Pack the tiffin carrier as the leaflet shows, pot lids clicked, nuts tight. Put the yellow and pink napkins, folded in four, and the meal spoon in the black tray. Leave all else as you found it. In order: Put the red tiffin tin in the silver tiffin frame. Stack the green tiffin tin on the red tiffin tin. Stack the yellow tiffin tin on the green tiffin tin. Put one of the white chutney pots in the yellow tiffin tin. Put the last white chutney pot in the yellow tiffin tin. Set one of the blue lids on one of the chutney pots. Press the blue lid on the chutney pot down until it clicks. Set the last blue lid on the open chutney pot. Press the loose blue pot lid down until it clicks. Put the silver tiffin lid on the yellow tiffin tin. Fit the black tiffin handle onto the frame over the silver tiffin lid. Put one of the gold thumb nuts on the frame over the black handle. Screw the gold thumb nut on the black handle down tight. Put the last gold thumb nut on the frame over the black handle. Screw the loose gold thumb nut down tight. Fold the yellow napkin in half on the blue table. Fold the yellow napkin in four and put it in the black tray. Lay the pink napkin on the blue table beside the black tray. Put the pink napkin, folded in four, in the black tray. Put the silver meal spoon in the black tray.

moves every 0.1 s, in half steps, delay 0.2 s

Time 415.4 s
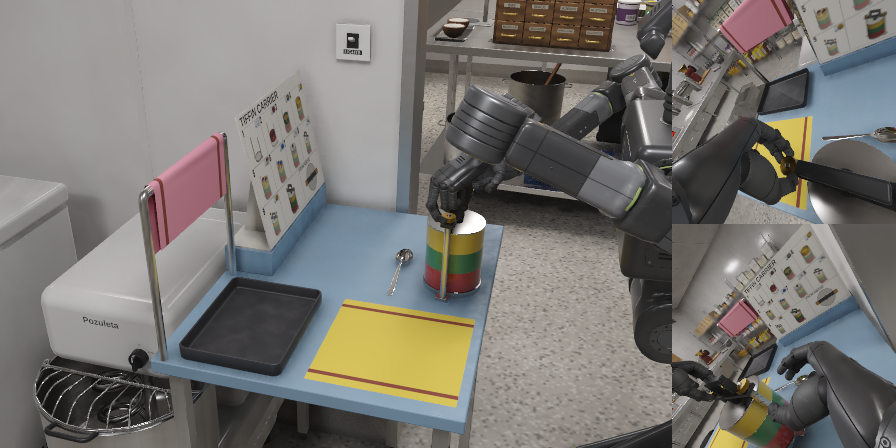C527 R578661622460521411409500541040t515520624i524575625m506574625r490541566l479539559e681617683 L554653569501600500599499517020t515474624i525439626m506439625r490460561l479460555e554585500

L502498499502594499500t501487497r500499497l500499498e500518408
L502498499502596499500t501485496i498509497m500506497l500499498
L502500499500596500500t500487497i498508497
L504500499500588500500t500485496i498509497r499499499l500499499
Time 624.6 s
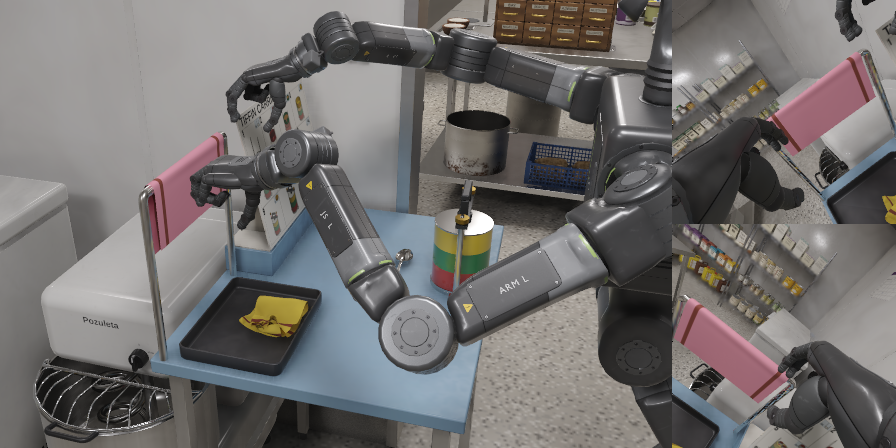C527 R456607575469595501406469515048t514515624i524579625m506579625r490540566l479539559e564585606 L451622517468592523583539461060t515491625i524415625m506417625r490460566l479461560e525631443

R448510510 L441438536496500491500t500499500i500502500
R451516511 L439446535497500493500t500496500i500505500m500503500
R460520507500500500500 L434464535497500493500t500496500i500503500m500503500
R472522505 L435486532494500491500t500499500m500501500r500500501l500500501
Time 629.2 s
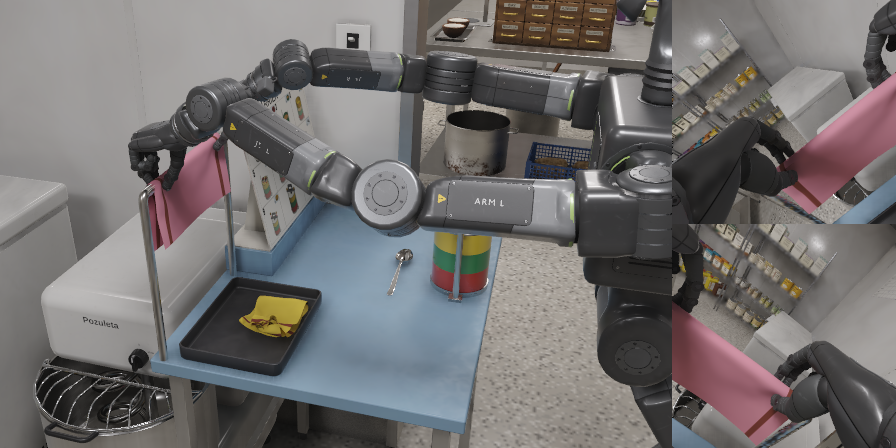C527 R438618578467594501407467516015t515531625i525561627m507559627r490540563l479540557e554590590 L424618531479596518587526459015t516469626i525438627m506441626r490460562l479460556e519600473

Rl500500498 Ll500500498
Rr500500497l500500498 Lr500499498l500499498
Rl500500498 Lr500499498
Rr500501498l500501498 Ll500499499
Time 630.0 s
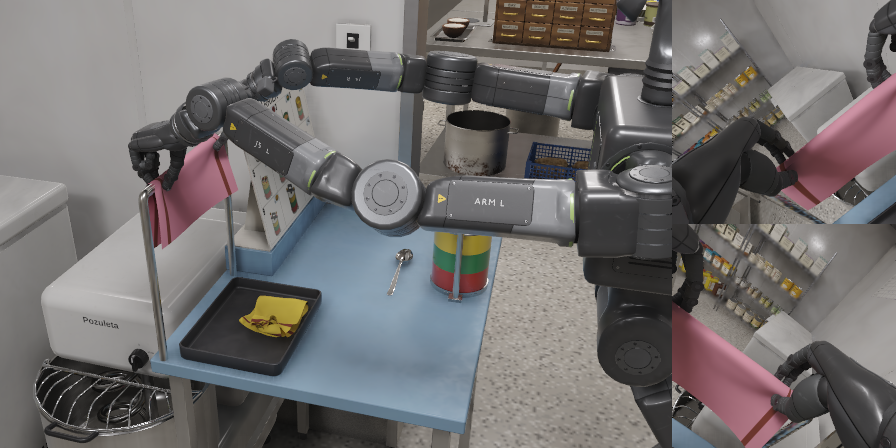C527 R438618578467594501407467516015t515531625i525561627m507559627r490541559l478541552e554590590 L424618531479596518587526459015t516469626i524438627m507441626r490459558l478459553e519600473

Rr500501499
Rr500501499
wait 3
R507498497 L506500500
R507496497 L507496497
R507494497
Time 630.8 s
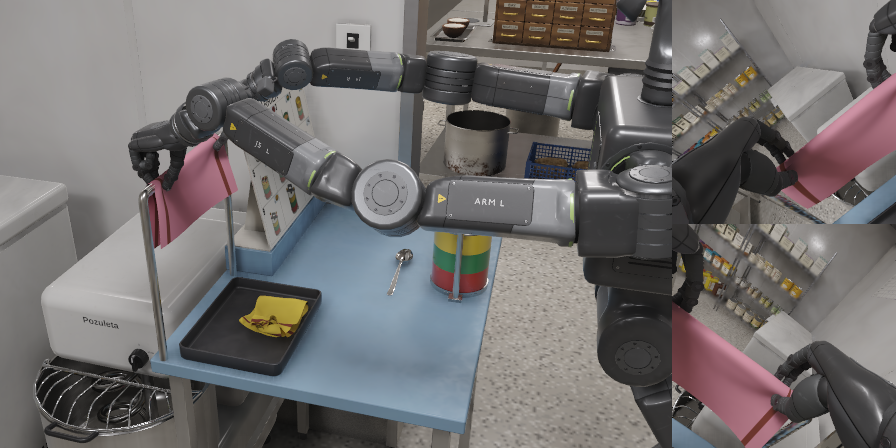C527 R438618578467594501407467516015t515531625i525562627m507560628r490542557l478541552e554590590 L424618531479596518587526459015t515469626i524439627m507441626r489458557l478459552e519600473

R509492496 L507494497
R510490498 L509492496
Ri498491497 L509490496
R510490498
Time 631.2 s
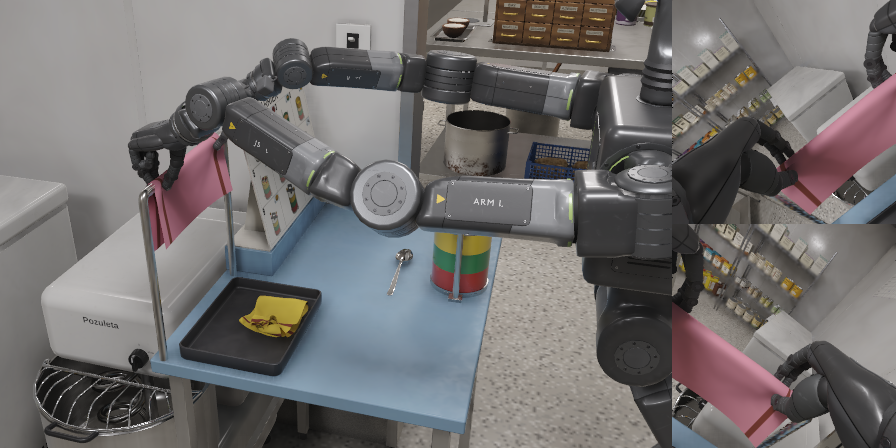C527 R438618578467594501407467516014t515531625i525561627m507560628r490542557l478541552e555590591 L424618531480596517587526459014t516469626i524439627m507441626r489458557l478459552e519600472

R510492498 L507494497
R508496499 L505498496
R504500500499500498500i500497499 L503500497t500495498
R504500500 L504500499
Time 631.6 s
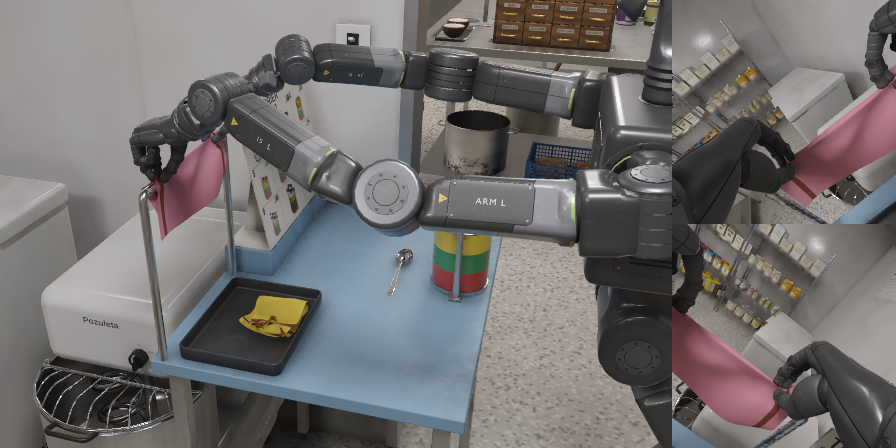C527 R439616578466594500407467515001t515540623i523554625m506556626r490542557l478541552e555589591 L425616531479596518587526459002t515461624i523444626m507443625r489458557l478459552e519600472

R506498500 L506498498
L505496496
R507496502 L505496496
R507496502t500502500m500495498 L505494496m500503499
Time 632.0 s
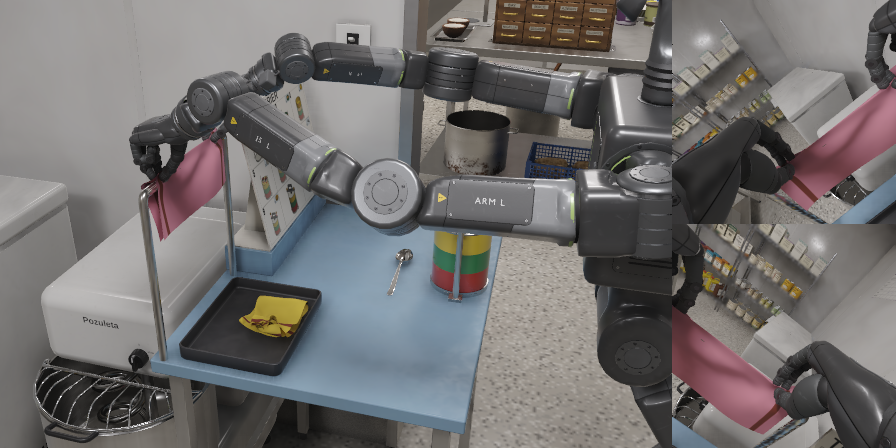C527 R439615578467594500407467515000t515540623i523554624m506555626r490542557l478541552e555589591 L425615531480596518587526459000t515460623i523446625m506444625r489458557l478459552e519600472

R506496500 L506492498
R506494500i500498500
Rm499496498 L504492499
R504492500t500503499 L505492496
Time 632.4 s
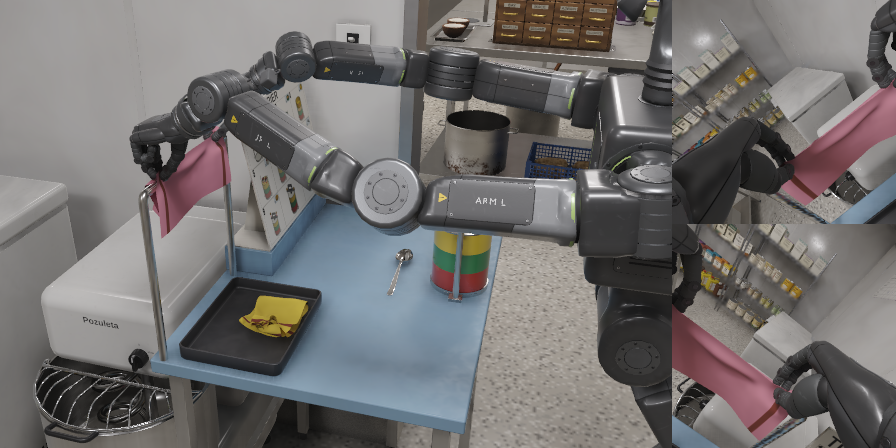C527 R440615578467594500407467515000t515540623i523554625m507553625r490542557l478541552e555589592 L425615531480596517587526459000t515460623i523446625m507446624r489458557l478459552e519599472

Ri499497499m500496499 L506492498
R506492498 L505494496
R506492498
Rt500504499
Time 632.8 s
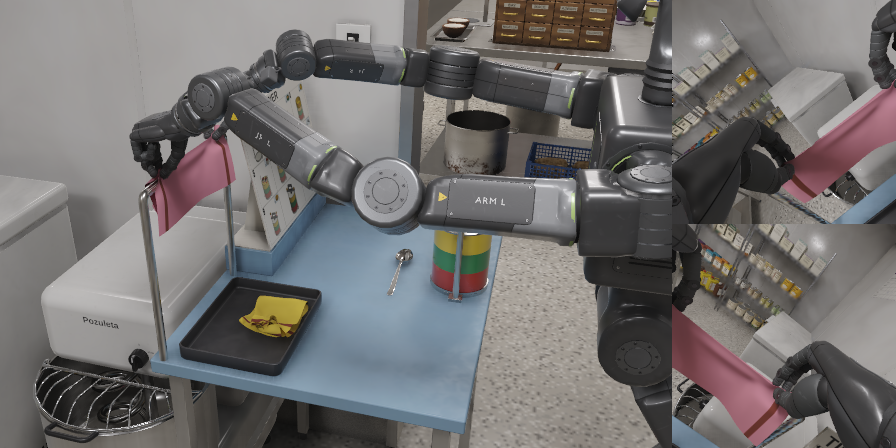C527 R440614578467594500407467515000t516539623i523553625m506551625r490542557l478541552e555588592 L425614530480596517587526459000t515460623i523446625m507446624r489458557l478459552e519599472

L504496499
hold
hold
hold
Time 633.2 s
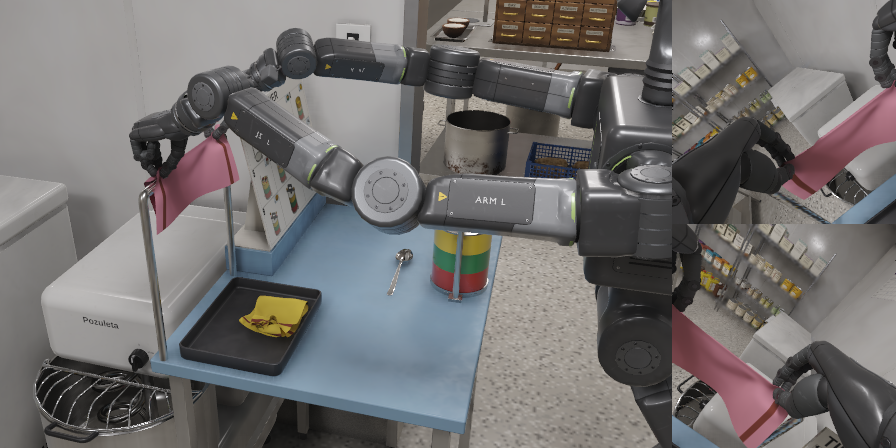C527 R440614578467594500407467515000t516539624i523553625m507551625r490542557l478541552e555588592 L425613530480596517587526459000t515460623i523446625m507446624r489458557l478459552e519599472

hold
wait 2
R504492500t500506498i499496499m499496498 L504492499t500494498i500504499
R504484499t500511496i499494498m499494497 L504484500t501490497i499506498m499504498
R502476499t500512496r500501499 L506476500t501489496m499505498r500499499l500499499
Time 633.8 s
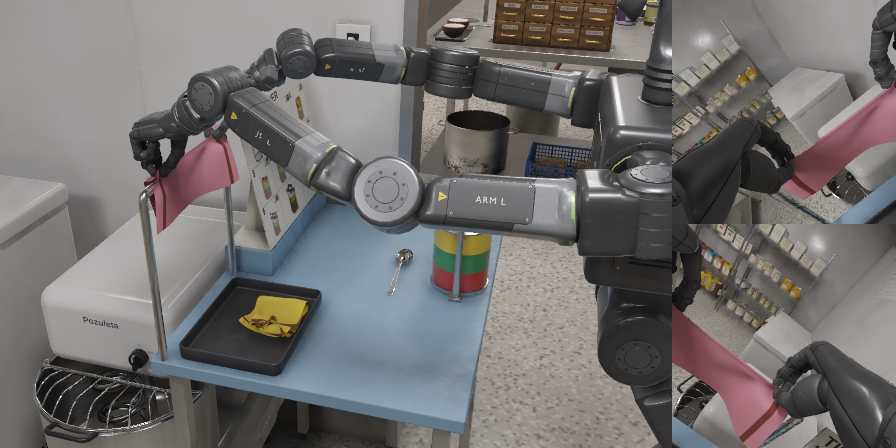C527 R440613578467594500407467515000t516539624i523553625m506551625r490542557l478541552e555588592 L425613530480596517587526459000t515460623i523446625m507446624r489458557l478459552e519598472

R503470497i499494498l500500499 L506470500
R503464497m499494497 L504462500t501489496i499507497
R504458499501500502500 L504458500501500502500r500499499
R504452499501500504500m500493497l500501500 L506452500501500504500
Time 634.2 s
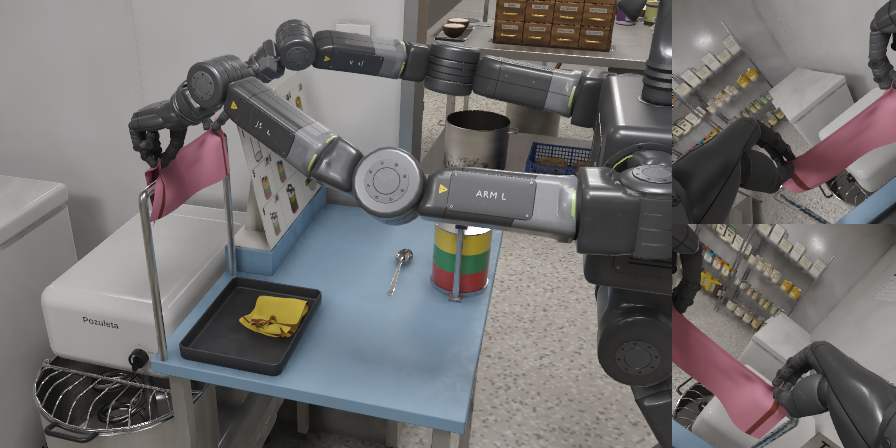C527 R440608578467594500407468515000t516540624i524552625m506550625r490543556l478541551e555585590 L425607531480596517587526459000t516459623i523446625m506447624r490457557l478458552e519594473

R506450498501500504500 L507448497500500506500
R506444498502500506500t501512496 L507444497
R506442498i498493498 L505444496501500504500
R506440498502500506500 L506440500502500506500
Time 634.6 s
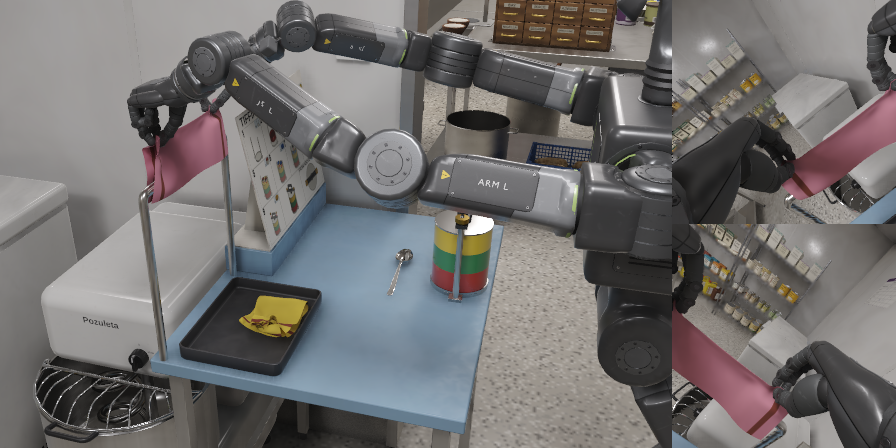C527 R440598578465593501408465515000t516540624i524552625m507550625r490543556l478542551e555580589 L426597531477596518587529459000t516459623i524446625m506448624r490457556l478458551e520588474

R506444500502500506500 L508442499502500506500
R508444499500500506500t500513495m498493496 L509444496502500506500
R511450496500500504500i499493497 L511450496
R522460489 L522464489501500502500
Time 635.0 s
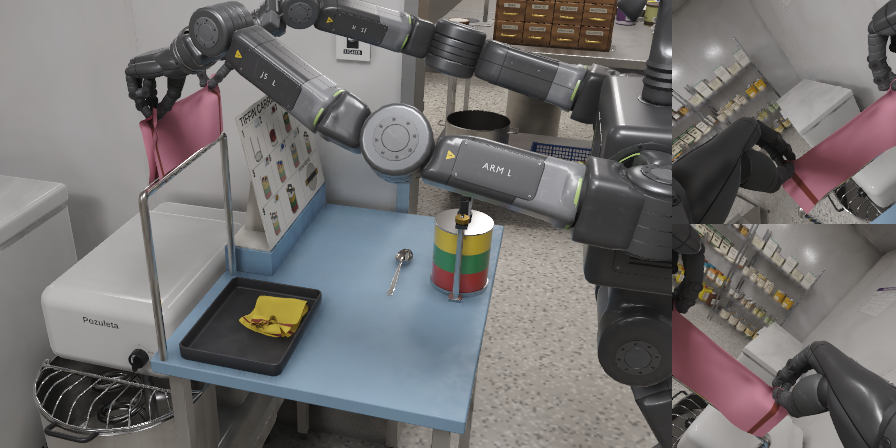C527 R440586578461592502409461515000t516539624i523552626m507550625r490543556l478542551e555575586 L426585531474594519585532459000t516459623i524446625m506448624r490457556l478458551e522580476

R533476485 L535478484e483532462
R549496478 L549502472
R561514469499500498500 L563514469499500498500
R570524466500500496500 L572524465499500496500
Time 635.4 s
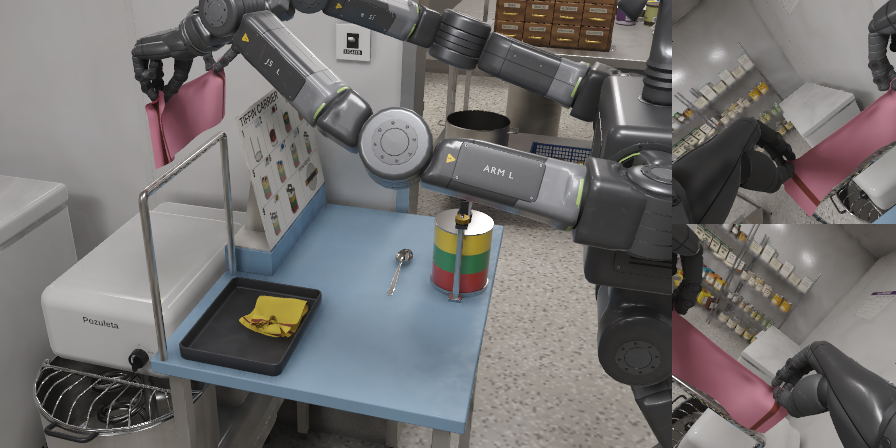C527 R446581575460592502410460515000t516540624i524552625m505549625r490543556l478542551e559572593 L432581528472594520585533459000t516458623i524446625m506448624r490457556l478458551e519586468

R571524468500500496500 L572524465498502494500
R569526468498500494500 L570528466
R567530467e518518534 L565530468498500494500
R563534469498500494500 L560536468500500494500
